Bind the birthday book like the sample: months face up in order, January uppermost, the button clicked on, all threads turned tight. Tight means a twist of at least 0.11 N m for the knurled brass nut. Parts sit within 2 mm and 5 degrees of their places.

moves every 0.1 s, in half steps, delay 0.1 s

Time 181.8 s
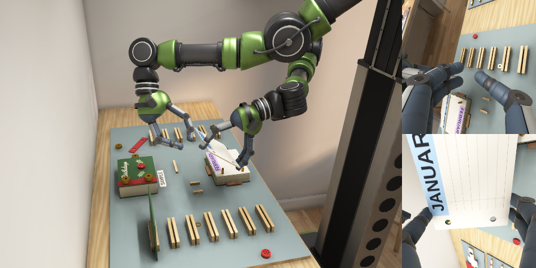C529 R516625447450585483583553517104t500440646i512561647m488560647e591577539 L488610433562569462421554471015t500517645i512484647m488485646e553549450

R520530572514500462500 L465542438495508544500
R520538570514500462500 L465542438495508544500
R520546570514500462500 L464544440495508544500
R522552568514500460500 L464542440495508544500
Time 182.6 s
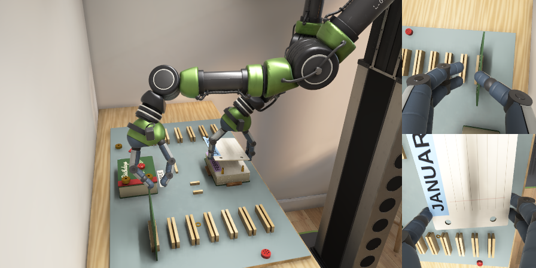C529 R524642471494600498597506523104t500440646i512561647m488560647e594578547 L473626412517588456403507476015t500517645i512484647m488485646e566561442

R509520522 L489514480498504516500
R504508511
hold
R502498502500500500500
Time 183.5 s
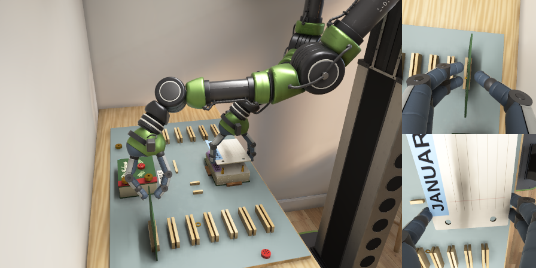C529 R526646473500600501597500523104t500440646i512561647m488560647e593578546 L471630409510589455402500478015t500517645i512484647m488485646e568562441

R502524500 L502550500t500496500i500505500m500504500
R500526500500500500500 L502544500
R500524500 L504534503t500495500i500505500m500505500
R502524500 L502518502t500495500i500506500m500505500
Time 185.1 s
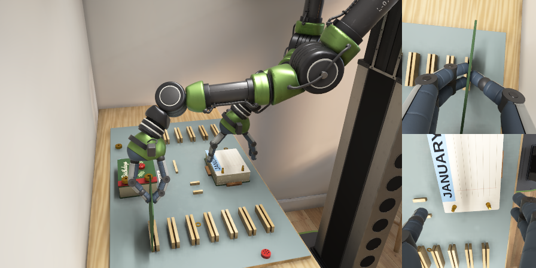C529 R525641473495600501597505522124t500429645i512570647m488570647e594578547 L471628409510589455402500478000t500508645i512493646m488493646e568562441

R494444489485500532500 L495382532
R490436486483500536500 L500384542499498494500
R490434486482500538500 L509394548500496488500
R490434486482500538500 L523430552502494474500
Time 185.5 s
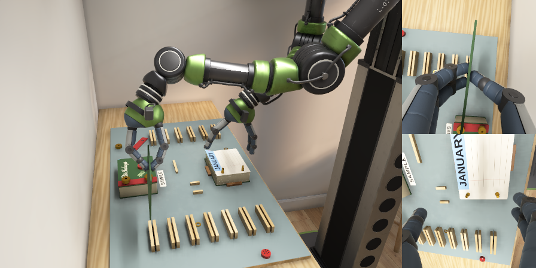C529 R523631470474596492594527521125t500428645i512570647m488570646e597578553 L471608416513588455403502477000t500508645i512493646m488493646e568562443

R490436482482500538500 L537470552503494464500
R494438475482500540500 L547498549504494458500
R497442463482502540500 L551508550505494456500
R509450439483500536500 L551510550505492454500
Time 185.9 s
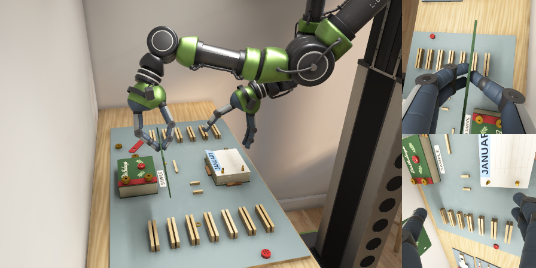C529 R520619466452586482585550516125t500428645i512570647m488570646e599577557 L479605425534584457407525474000t500508645i512493646m488493646e563558447

R519460414483500534500 L551510550505492454500
R524470396485500530500 L553512550505492454500
R519476388488500528500 L553512548505492456500
R498478389489500523500 L551512548505492456500
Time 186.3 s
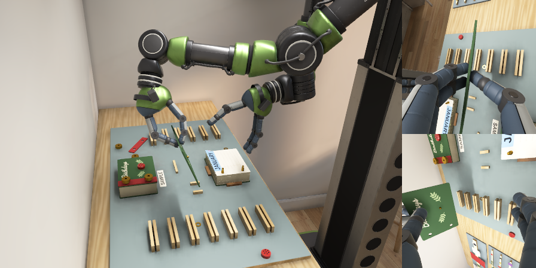C529 R522613449436573475573567511125t500428645i512570647m488570646e595578548 L489607434558572461418550471000t500508645i512493646m488493646e557553450

R475476397491500519500 L552510546504494458500
R461478421494500513500 L542508541503494464500
R463484448 L532506531504496474500
R476490474497500504500 L517502519502498484500
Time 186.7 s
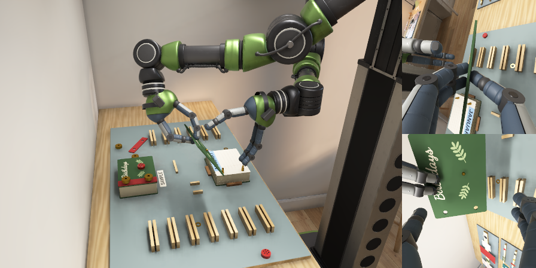C529 R517610434430566473566574508125t500428645i512570647m488570646e591576533 L496608440574557464433568469000t500508645i512493646m488493646e551547453

L511500510
hold
hold
hold
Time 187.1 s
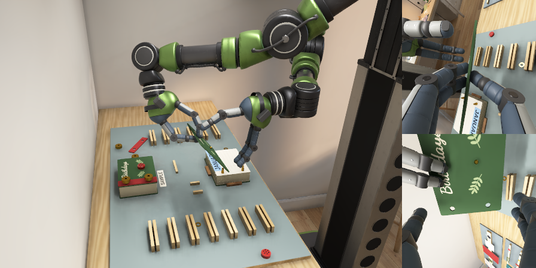C529 R515609433429565472566575508125t500428645i512570647m488570646e590576532 L497609442576555465435570470000t500508645i512493646m488493646e550545454

R490510497502500502500
R479522495503500505500
R471528492
R473526492
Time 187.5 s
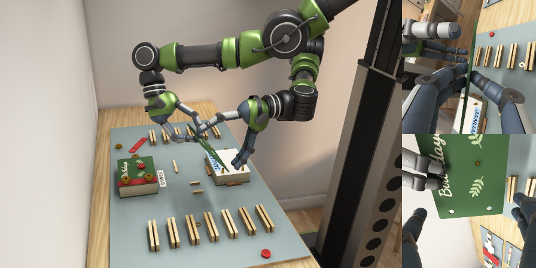C529 R512612432428564473565576509125t500428645i512570647m488570646e589575529 L497609442576555465435570470000t500508645i512493646m488493646e550545454

R481518493
R490510497t500504500i500496500m500495500 L504498501
R496504497t500511500i500489500m500489500
Rt500504501i500497501m500497501
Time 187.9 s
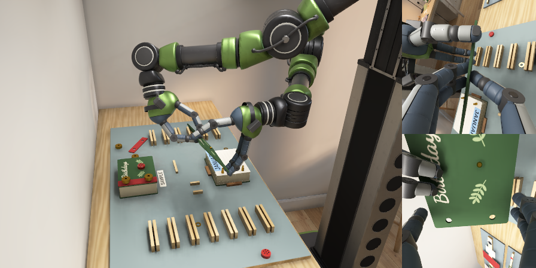C529 R509615431428564473565576509116t500433646i512566647m488565647e588575527 L497609441576555465435570470000t500508645i512493646m488493646e550545454

Rt500502500i500499500m500498500
Rt500503501i500497501m500496501
Rt500511502i500491501m500490501
Rt500517502i500487502m500486502
Rt500517502i500487502
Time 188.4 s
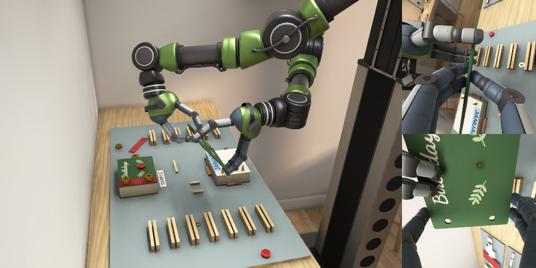C529 R509615431428564473565576509109t500437646i512563647m488563647e588575527 L497609441576555465435570470000t500508645i512493646m488493646e550545454

Rt500517502m500487502
Rm500486502
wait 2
Lt500494498i500506498m500506498
L502496500t500501500i500501500m500501500
Lt500502500i500499500m500499500
R502500502 L502496500t500502500i500497500m500497500
R510508503 L498492500t500503499i500496499m500496499
R518516505 L492486499t500506500i500493500m500494500
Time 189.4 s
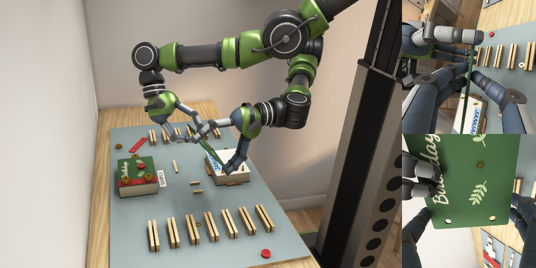C529 R509615431428564473565576509109t500437646i512563647m488563647e588575527 L497608441576555465435570470003t500511645i512490647m488490646e550545454

R523524511503502496500 L490482499
R525526522504502488500 L488480498
R522526542509500479500 L490482497499500504500m500498500
R519522560513498470500 L491486493499500506500t500504500i500496500m500495500
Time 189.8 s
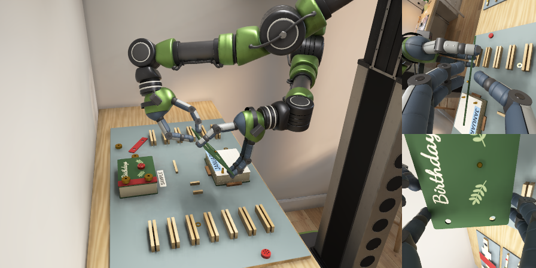C529 R513620434432569475569572510109t500437646i512563647m488563647e589575530 L495605441575555465435570470014t500516645i512485647m488486646e548543454

R518522571515498464500 L500496488500502512500t500512500i500488500m500487500
R517520573514500462500 L509506481499502518500t500512500i500488499
R518522571516500462500 L516516474500504526500i500491500
R518524569516498462500 L521522467499506532500
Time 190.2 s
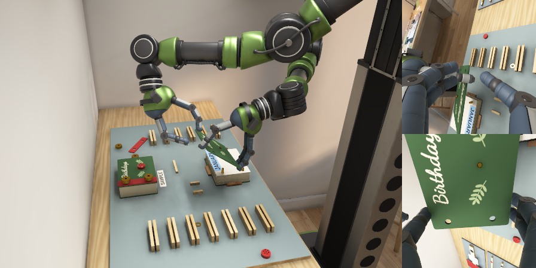C529 R516625447450585481583553516109t500437646i512563647m488563647e591577540 L495606438569563464428563470036t500527645i512474646m488474646e554550451

R518530569516498462500 L524524461499506534500i500498500m500498500
R520538570516498462500 L524526459499506536500
R520546568516500462500 L524526459498506538500
R522554568516500462500 L524528461498506538500
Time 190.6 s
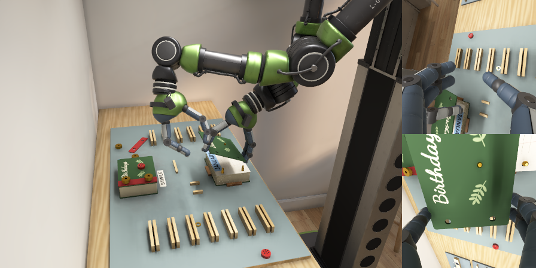C529 R520631459472595489593530520109t500437646i512563647m488563647e593578545 L498611431552576462415545473039t500529645i512472646m488472647e570563448

R523558566516500462500 L524528461496508538500
R523558564516498462500 L524526461497506536500
R518548553513498468500 L519522466498506530500
R514536541509500477500 L516514476499504522500
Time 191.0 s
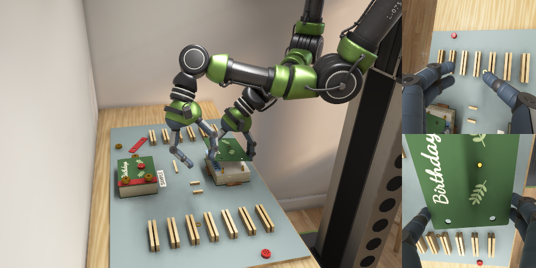C529 R524642470494600498597506523109t500437646i512563647m488563647e593578547 L501616424533585460406525476039t500529645i512472646m488472647e585571445

R509520524506500487500 L508508487
L505504495499502506500
hold
hold
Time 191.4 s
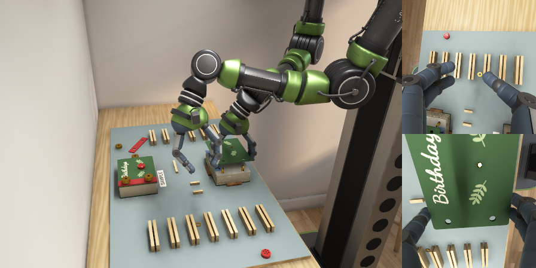C529 R526645473500600500597500523109t500437646i512563647m488563647e593578547 L501618422527587459404519478039t500529645i512472646m488472647e589573444

hold
R502504500502500502500
R502512500506500503500
R502520500
R502522498
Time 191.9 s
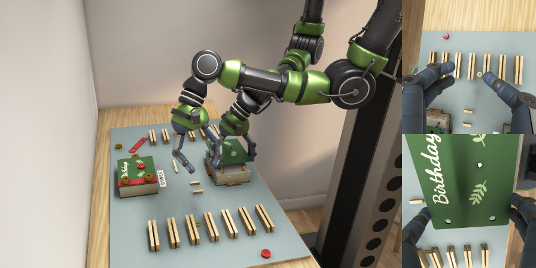C529 R526646473499600502597500523109t500437646i512563647m488563647e593578546 L501618422527587459404519478039t500529645i512472646m488472647e590573444

R502524500
R502524500
R502524502
R502520500t500512502i500490502m500490502
